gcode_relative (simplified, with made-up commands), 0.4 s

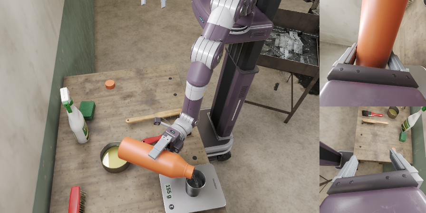R 338 -90 340, 11 67 -73, 93 19 31, 94. L 458 611 151, 73 68 0, 0 0 -100, 82. Camera 507 983 882, -12 -63 -76, -98 18 0

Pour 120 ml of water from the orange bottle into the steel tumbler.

T2 G91 G1 X0.0 Y0.0 Z0.0 A0.0 B0.0 C0.0 S71.8
